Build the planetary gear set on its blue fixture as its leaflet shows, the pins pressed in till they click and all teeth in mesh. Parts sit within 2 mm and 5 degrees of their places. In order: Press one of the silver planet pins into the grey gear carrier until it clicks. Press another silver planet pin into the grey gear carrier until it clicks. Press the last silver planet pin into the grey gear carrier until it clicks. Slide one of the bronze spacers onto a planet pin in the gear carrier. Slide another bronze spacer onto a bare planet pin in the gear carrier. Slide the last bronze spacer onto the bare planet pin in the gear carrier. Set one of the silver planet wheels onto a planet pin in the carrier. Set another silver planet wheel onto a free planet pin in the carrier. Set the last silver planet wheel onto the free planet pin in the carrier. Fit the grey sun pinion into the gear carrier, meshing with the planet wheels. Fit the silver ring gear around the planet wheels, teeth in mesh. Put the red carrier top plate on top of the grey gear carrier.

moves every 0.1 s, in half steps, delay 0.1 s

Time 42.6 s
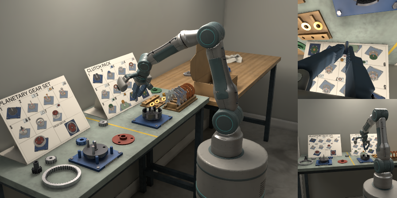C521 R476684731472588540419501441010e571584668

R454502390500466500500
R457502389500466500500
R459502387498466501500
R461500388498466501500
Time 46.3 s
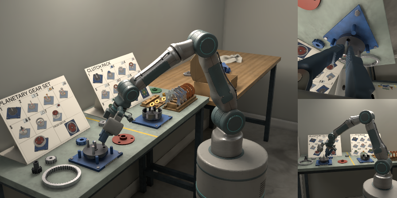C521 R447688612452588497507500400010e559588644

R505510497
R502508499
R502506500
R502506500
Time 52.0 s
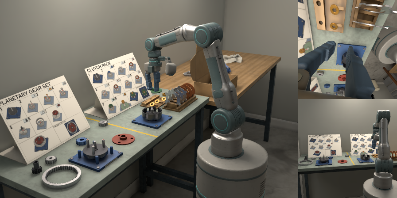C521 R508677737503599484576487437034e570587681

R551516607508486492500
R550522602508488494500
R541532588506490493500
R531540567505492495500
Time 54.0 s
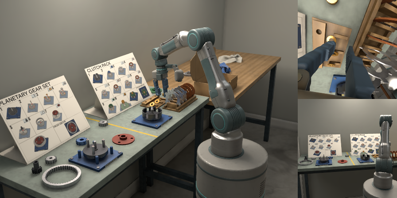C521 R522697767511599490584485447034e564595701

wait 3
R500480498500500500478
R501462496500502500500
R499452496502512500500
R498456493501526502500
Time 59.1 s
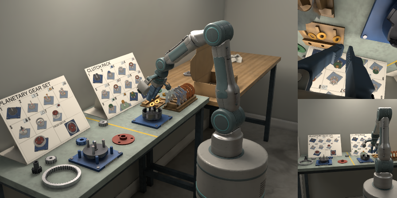C521 R497692743465589529436500423012e580582670

hold
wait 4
R500510498
R500524500
R500528500501500502500
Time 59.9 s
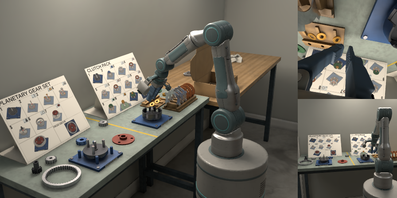C521 R498692743465589529436500423012e579583670

R500524502
R502516500
R500512498
R501508496
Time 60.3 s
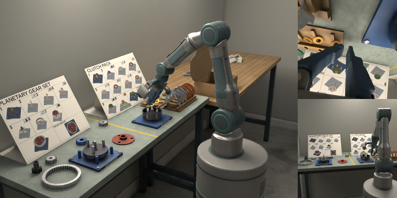C521 R497698744465589529436500423012e577583672

R501508496
R500508498
R500506500
R503504503
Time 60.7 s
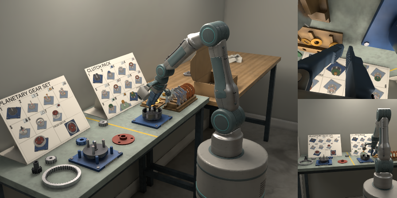C521 R497701743465589529436500423012e576584673

R507500506
R508498510
R508496510
R508496510
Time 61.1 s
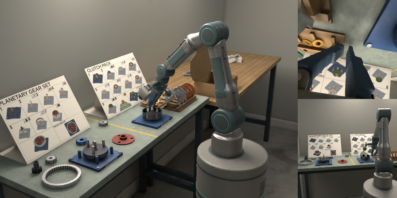C521 R498701745465589529436500423012e576584674

R508496510
R510498511
R510498511
R508496510
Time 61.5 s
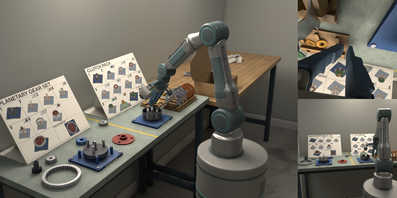C521 R500701747465589529436500423012e576584675

R508496510
R508498510
R508498508
R508498508
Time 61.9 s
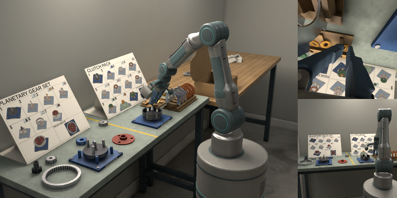C521 R501701750465589529436500423012e576584676

R508498510
R508498510
R508498508
R507498506
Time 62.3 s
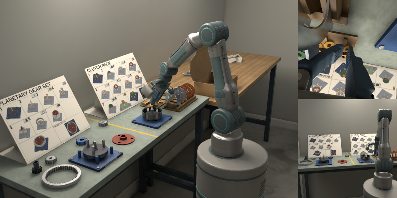C521 R503701752465589529436500423012e576584677

hold
hold
R500498498
hold
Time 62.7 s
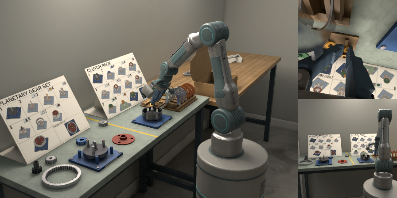C521 R503701753465589529436500423012e576584677

R500496498
R500484498
R500472498499500498500
R501466496
R500470498
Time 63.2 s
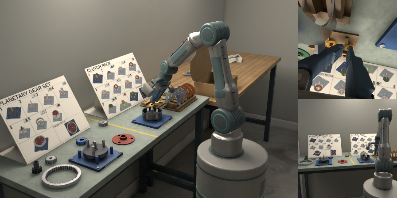C521 R503699753465589529436500423012e577584676

R502482499
R502492499
hold
hold
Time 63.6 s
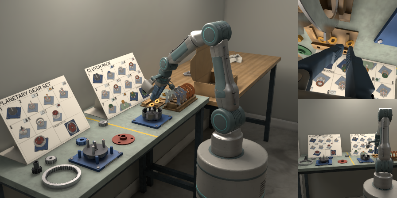C521 R503695753466589529436500423012e578583674

R486492507500506500500
R473486516498514500500
R472488530497524497500
R484492541495532495500
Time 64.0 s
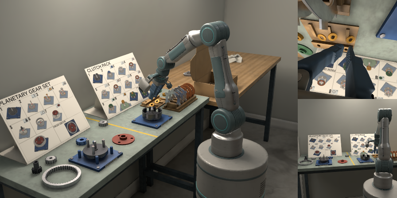C521 R499693755468590530431500427012e576584676

R497500549493536494500
R506504551493536494500
R512510552493536496500
R514514553495534497500
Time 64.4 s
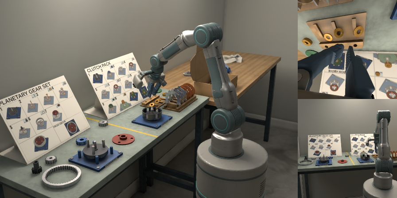C521 R499694765480593532415500447012e570587682

R511522540497524497500
R507526524498514500500
R504524511500508500500
R501518502
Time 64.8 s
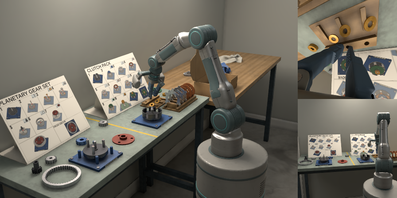C521 R500699773486594531408499461012e565590689

R494508501
R489502502
R486502507
R486502507
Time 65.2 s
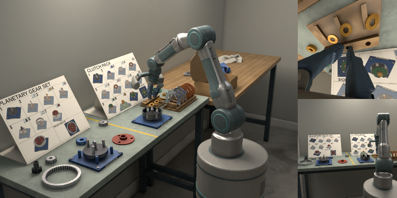C521 R499701774486594532408500462012e564592691

R488502507
R488502505
hold
R498500500
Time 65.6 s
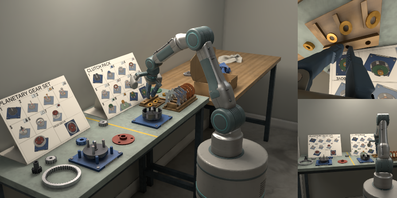C521 R497701775487594532408500462012e562593693

R500486498
R503472497
R503462497
R505464495
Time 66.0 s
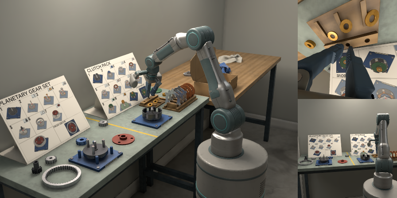C521 R497698775486594532408500462012e562592692

R503478497
hold
R500498498
hold
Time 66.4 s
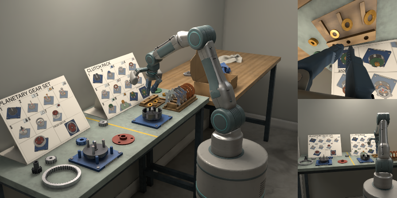C521 R497694775486594532408500462012e564591690

hold
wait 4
R510494492498492500500
R517490488496484499500
R522488485497474497500
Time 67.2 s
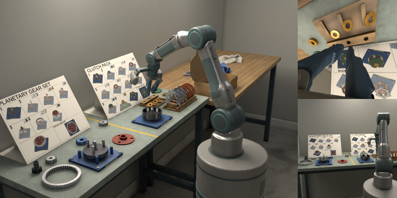C521 R498694774486594531409500458012e564591690

R520490484497470497500
R518492486495466497500
R520494486495466497500
R520494486495466495500
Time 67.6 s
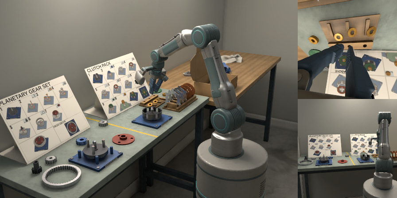C521 R502692772481595524420500440012e568589689

R520496484495468495500
R520498486497476497500
R518502486497484497500
R513502491499492498500
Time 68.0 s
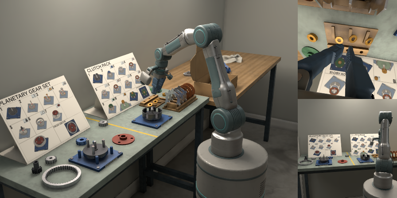C521 R506692769480596517434500425012e571589688

hold
hold
R500496498500500500500
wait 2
R500498498
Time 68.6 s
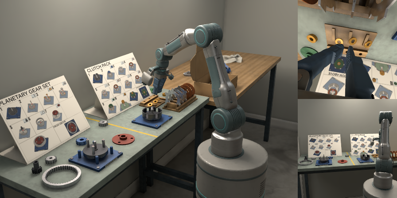C521 R507693769480597516436500423012e571588688

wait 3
R501514496
R501528496
R499536498
R500528498
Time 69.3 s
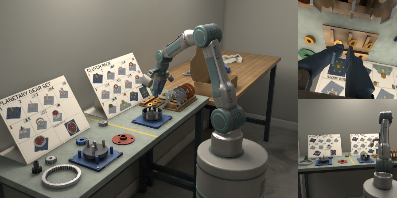C521 R507697769480597516436500423012e570589689

R500518498
R502510499
R502506499
R502504499
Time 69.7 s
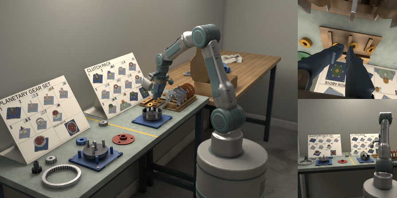C521 R507701769480597516436500423012e569590691

R507502496
R512502495
R514502493
R514502493
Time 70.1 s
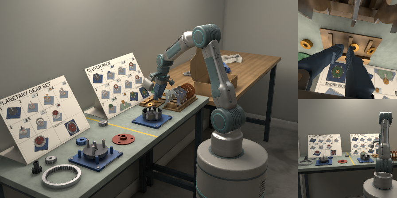C521 R508701769480597516436500423012e569590691

R516502494
R515502495
R513502499
R511500505
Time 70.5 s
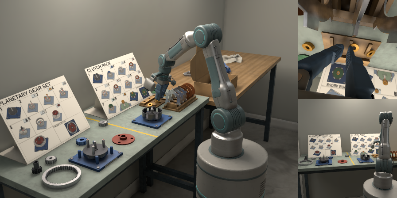C521 R511701768480597516436500423012e571589690

R511500507
R508502508
R505500503502500500500
R502500500
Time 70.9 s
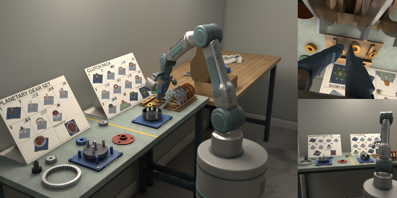C521 R512702770480597516436500423012e571589691

hold
hold
hold
hold
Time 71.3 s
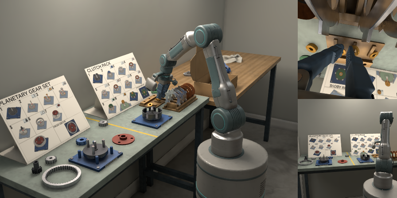C521 R513702770480597517436500423012e571589691

R499486496500500500524
R497474495498502500500
R493466486491504496500
R489472477483508492500
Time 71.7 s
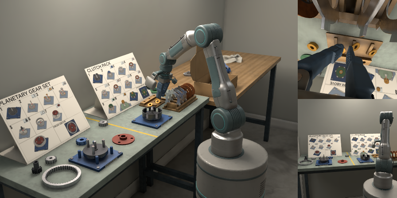C521 R512699770481597516435499424018e572589690

R485482470474514488500
R482490465468516486500
R485496470474514490500
R491500479483508494500
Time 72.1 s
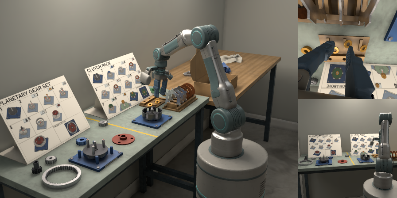C521 R509696764490599499428492431036e568591693

R498502489
R499500494
hold
hold
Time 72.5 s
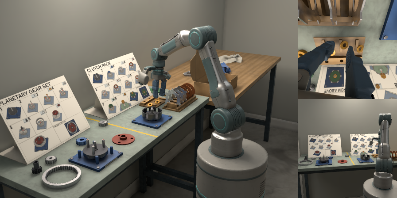C521 R508696762491599494426490434036e566592695

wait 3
R505494495500486500497
R506492491500468502500
R507492489500452502500
R506496491500442500500
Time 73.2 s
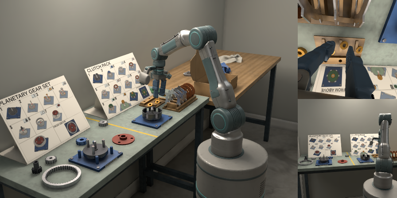C521 R508696761491599493433489426033e566592695

R506496493498438500500
R504496493498436500500
R504496493498436500500
R504496493500436500500
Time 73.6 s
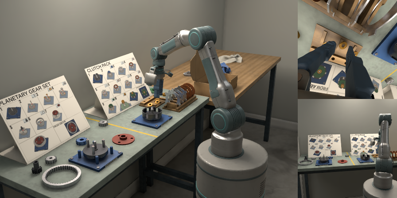C521 R509695760495599489470488405033e565593696

R505496495500438500500
R505496495498438500500
R505496495498438500500
R505498495498436500500
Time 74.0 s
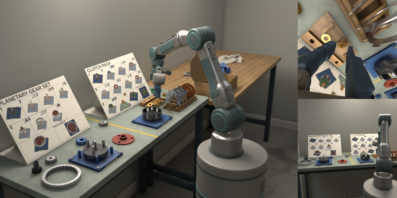C521 R510695759500599487515487402033e564594697

R506498493500436500500
R503498495500436498500
R505496495500438498500
R505498495499440498500
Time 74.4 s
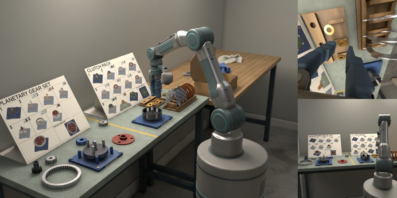C521 R511695759506599488557487419033e562594697

R508502494498450500500
R506504493500464500500
R503502495500482500500
hold
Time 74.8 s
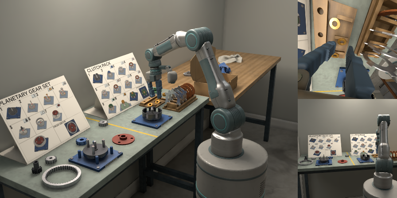C521 R512696758511599490582486445033e562594696

hold
hold
R503498497
hold
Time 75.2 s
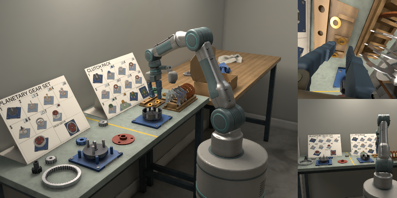C521 R512696758511599490583485447033e562594696

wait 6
R499496496
hold
hold
hold
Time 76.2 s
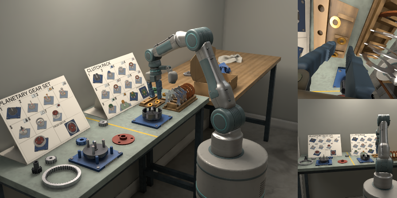C521 R512696758511599490583485446033e562594696

R500512498
R500524498502498499500
R499534498
R499530498
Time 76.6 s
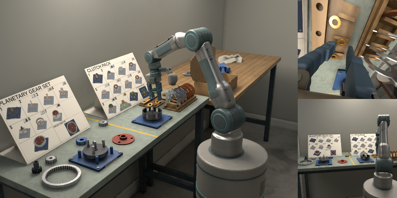C521 R512700758512599491584485447033e561595697

R498526500
R500520500
R500510498
R500502498
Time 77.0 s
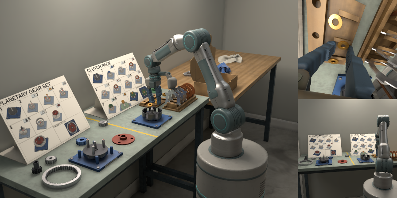C521 R512705758512599491584485447033e559596698

hold
hold
R500498498500500500491
hold
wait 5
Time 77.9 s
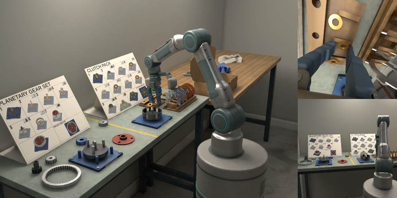C521 R512705758512599491584486447031e559596698

hold
R503488497
R503470497
R498450493
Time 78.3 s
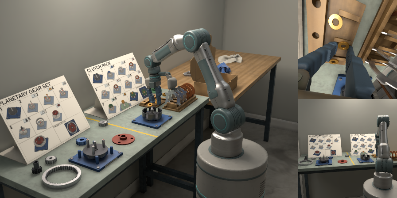C521 R512705758512599491584485447029e559596698

R492436484
R478436462498500501500
R460442435495500503500
R445458413495500503500
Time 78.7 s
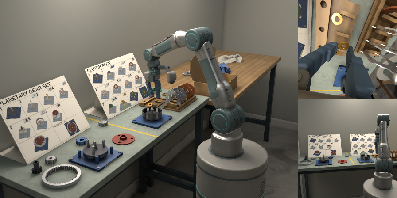C521 R510694755511599491584486447029e562593694

R439472403495500503500
R437482401493500504500
R437488401490500506500
R437490401490500506500
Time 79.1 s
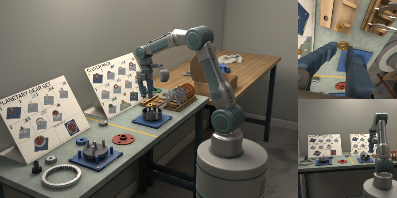C521 R498687736509599488584486448029e560591685

R438490399492500506500
R438490399492502506500
R438490397490502506500
R440492397490500506500
